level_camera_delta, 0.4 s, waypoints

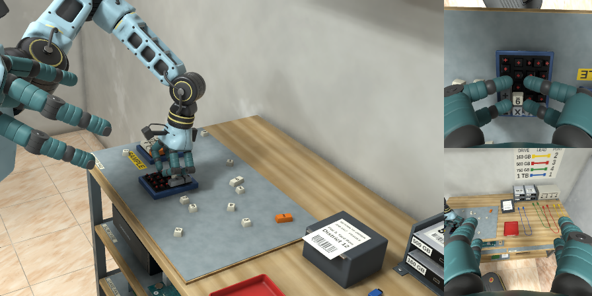R -145 241 504, 78 48 41, 46 1 -89, 112, tips 19 -66 131, 19 66 131, -19 66 131, -19 -66 131. L -96 662 1073, -19 97 -12, -54 0 84, 12, tips 19 14 109, 19 -14 109, -19 -16 110, -19 15 109. Base. Camera 705, 2 48 88, 100 -5 0

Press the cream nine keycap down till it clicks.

R500500500 L498501499498500503488t500493500i500507500m500507500r500493500
